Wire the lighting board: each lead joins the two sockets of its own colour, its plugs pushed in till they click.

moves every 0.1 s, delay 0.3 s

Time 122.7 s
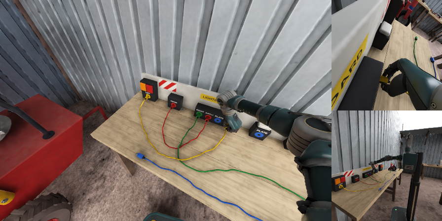C546 R594643356493598519574517435013t515532624i524560625m506559624r490543556l478541551e592564287

R501497512
R501497512
R502497513t503524491i498485495m500489496
R501498514
R500499515
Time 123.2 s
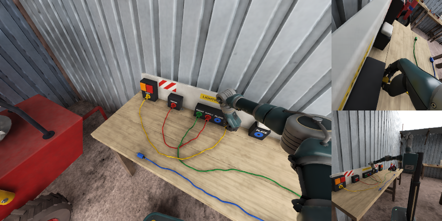C545 R594643358493598518574517435013t514534623i524562626m505561624r490543556l478541551e589565290

R499499514
R499498513
R500499506
R501500500
R501501496
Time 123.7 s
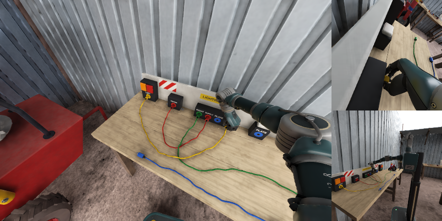C545 R594643360493598517573517434012t512537623i525564627m504564625r490543556l478541551e588566292

R500501495
hold
hold
Ri497485495m501489496
R499500498
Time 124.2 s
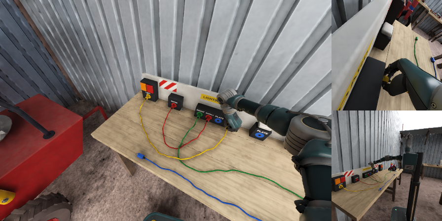C546 R594643356493598519574518435012t513534624i525562626m505562625r490543556l478541551e592564287

R499500498
hold
Rt502518494i497489497m500492497
Rt500506498i499497499m500497499
R499499498t500499500i500501500m500501500
R499498497i500502500m500502500
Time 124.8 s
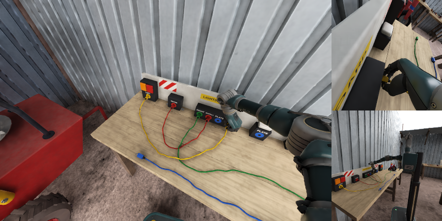C546 R594643356493598520574518435013t514533624i526562626m506561625r490543556l478541551e592564286

Rt500499500i500502500m500503500
R498496498i500503500m500503500
R497494497t500496499i500507499m500505500r500499501l500499501
R494485493t500490499i499509499m500509500r500497503l501498503
R489477487t500492500m500507500r500498506l501498505
R476471478500498500500i498503500
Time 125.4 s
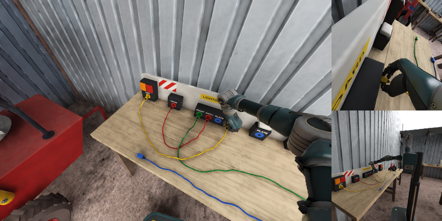C546 R594642355493598520574518435020t515530624i526565626m506565625r490543556l478541551e593563286

R463470468500495499500t500497501i499501500m500502500r500500503
R452472462502489497500t501495500i499503500m500504500r500500502l500500502
R446477460503483494500t501496500r500500502e506480493
R442482462504478491500r500500502l500500502e497484503
R438486465505476489500i500501500r500500502l500500502e486485513
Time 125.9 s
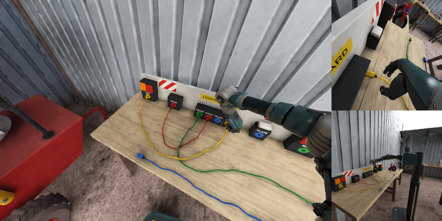C546 R582629345494598520578518439037t514520624i524573625m506573625r490540562l479539556e600555280

R434491471506476490500r500500502e472481524
R433497475505475491500e461482530
R432499482503474494500e451480532
R432503485500474496500e451487529
R433504487500474497500e449497526
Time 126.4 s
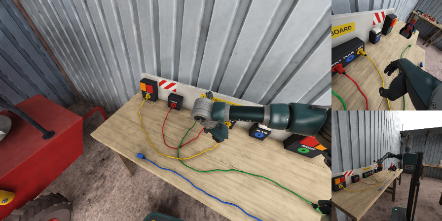C546 R551622329500596529597507476044t515517624i524576625m506576625r490540565l478539559e590546288

R433505487500473498500e451503522
R433507486498473500500
R433511485496472501500
R435514483492471503500e465515510
R437517482489470503500e474529507
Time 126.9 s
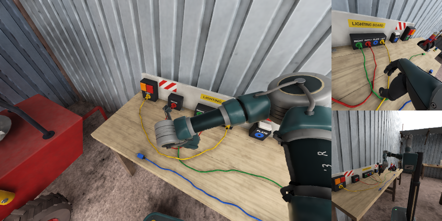C546 R516625322493596529597500524044t515517624i524576625m506576625r490540566l478539559e564544301

R441519482487471504500
R446519482487472503500e489558500
R457515485490478502500e494560497
R471513489493486502500e495543496
R485506494e496517498
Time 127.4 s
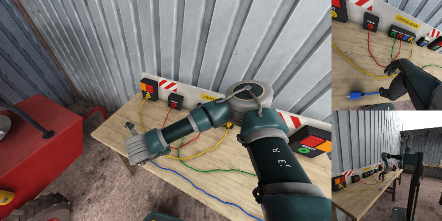C546 R483632313480598504572512568044t515517624i524576625m506576625r490540566l478539559e549559305

R495502497499498501500e500506499
R500500499e503500500
Re503500500
hold
hold
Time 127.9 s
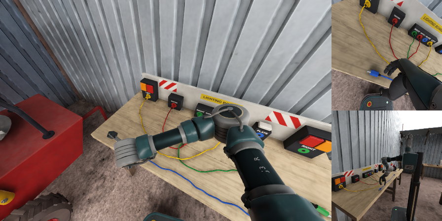C546 R473637309479597491559520578044t515517624i524576625m506576625r490540566l478539559e548570304

hold
hold
R500500499
R500501499
hold
R500500499
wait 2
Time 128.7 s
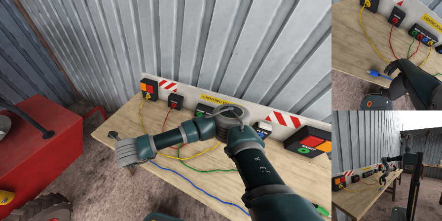C546 R473637309479597491559520578044t515517624i524576625m506576625r490540566l478539559e548571304

R497508506t500505500i500496500m500496500e499513497
R494516513501501500500t500506500i500497500m500497500e498526494
R492523516501502500500t500501500m500499500e497535491
R492525515501502500500t500503500i500497500m500498500e496537489
R494525509t501512498i499493499m500493499r500500498l501500498e497535488
R496521504t500503500i500496500m500496500r500500501l501500501e498529489
R498512501t499505500i500496500m500493500r500500501e500520491
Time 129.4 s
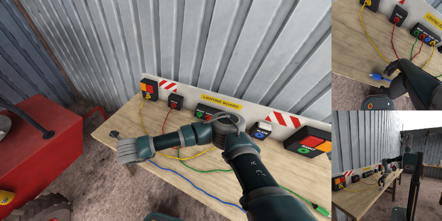C546 R471645314479597492560519577037t515521624i524573625m506574625r490540566l478539559e547583301

R499505500t499500501i501497500m500498501l500500501e501514493
Ri501497501m500498502e501512494
R498505498t500503501i500497501m500498502
Rt500499500i500497500m500498501e500511495
R497506497t501509498m500499500r500500499l500500499
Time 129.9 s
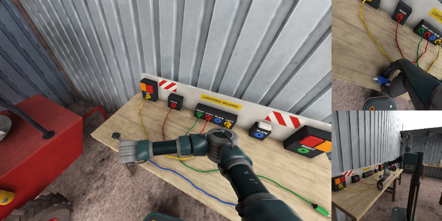C546 R470651317479598493561518577021t515528624i523565625m506564624r490540566l479539560e546593297

Rt502519494i499494498m500496498r500500497l500500497
Rt503526491i499492497m500493497l501500497
Rt502523492r500500497
Rt502523492i498489497m500491497r500500497l501501498
Rt502522492r500500497l500500498
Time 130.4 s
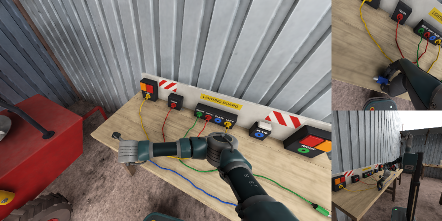C546 R470651317479598494561518577015t515531624i524561625m506562623r490540564l479539558e546595296

Rr500500497l500500498
Rr500500497l500500498
R499500498e502503498
R503491500499500500500r500501498l500501498
R511479503500504500500e511486506
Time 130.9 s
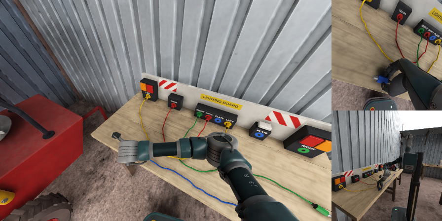C546 R470651317479598494561518577014t515532624i523561625m506561623r490540560l479539554e546595296

R521466507500510501500t501517495i499490497m499492498r499501498e516467513
R532463510500517501500t501516495m499493498l500501499e523453516
R544467513500523501500t501517494m500492497r500501499e530447513
R553476514500526501500t502521493i498490496m500491496r500502499l500501499e537452506
R558485515501527501500t503523492i498489496m500490496e540465498
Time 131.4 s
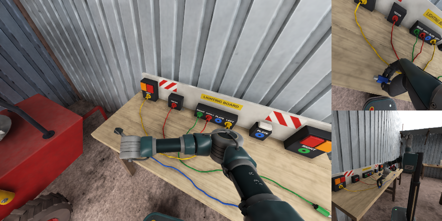C546 R477641319477597495568519571014t515532624i524561625m506561624r490541557l479540552e553585299

R560493515501527501500t503522492m500491496e541479491
R560496515501528500500t502519494i498491497m500492497e540481488
R560497515501527500500t502517495i498492498m500493497e537476487
R559497516501527500500e533479486
R559497516501527500500e533487483
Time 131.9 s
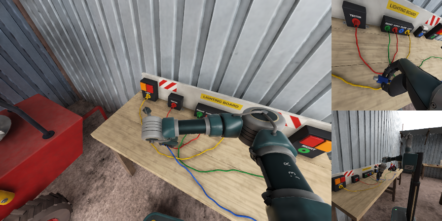C546 R505632327475597509592521533013t515532624i524561625m506561624r490543556l478542551e573567298

R558499516501528500500
R558503516502527500500
R557508517502527500500
R555513517502527500500
R552519517502527499500
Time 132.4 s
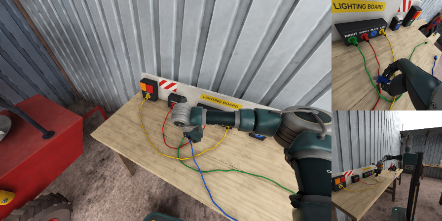C546 R536631336482596522596522485014t515532624i524561625m507561625r490543556l478542551e590562289

R548522517502524499500
R541521518501519499500t503518494i498491497
R532515516501512499500t504521493i498489496m499491496
R521509514501506499500t504523491i498488495m499490495
R512504509t503522492i498489496
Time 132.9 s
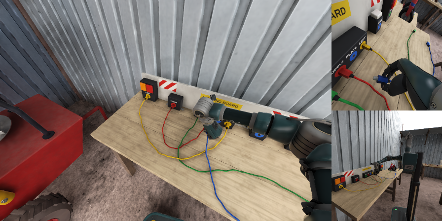C546 R565640345494595531580523445014t515532624i524561625m507561625r490543556l478542551e595567284

R504501504t503517494i498492497m500493497
hold
hold
hold
hold
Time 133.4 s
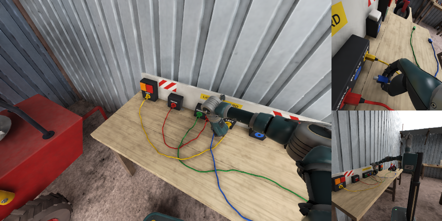C546 R574643350497595531575523438014t515532624i524561625m506560624r490543556l478542551e594568284

hold
hold
R498499500
hold
R498499499
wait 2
R504499508499500501500
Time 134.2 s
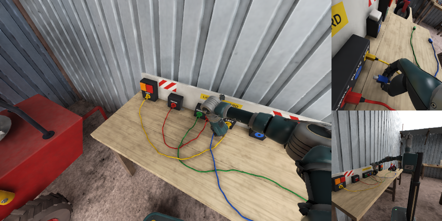C546 R573643350497595531575523438014t516532624i524561625m506560624r490543556l478542551e594568284

R509500517
R511500519498500501500
R509500515t501517494
R506499512
R504499509
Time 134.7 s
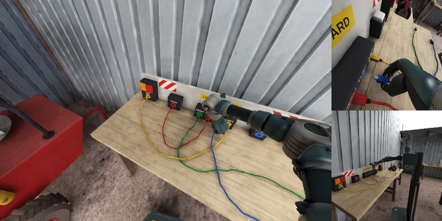C546 R577644355496595530575522438014t516532624i524561625m506560624r490543556l478542551e591568286

R503499506
R502499505500500500500
R501498505498499501500
R501497505495499502500
R501496506494500503500t502518494i498490497m500492496
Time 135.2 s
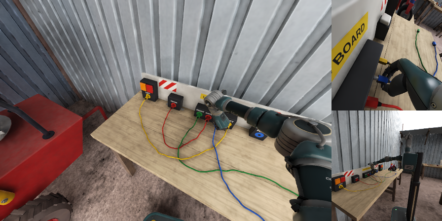C546 R579643360496596529575522438014t515532624i524561625m506560624r490543556l478542551e589569288

R500495506495500503500t502520493i498489496m500491495
R500496504497499502500t502522492i498488496m499489495
R499498502t502523491i498487495
hold
hold
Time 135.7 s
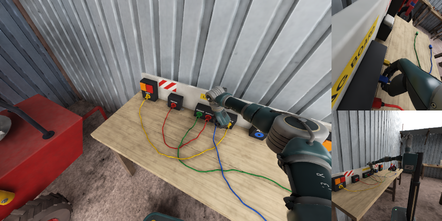C546 R580642362491598520575520437013t515532624i524562625m506561624r490543556l478542551e584569292

R498498503
R498498505
R499498507
R499497508
R500497510
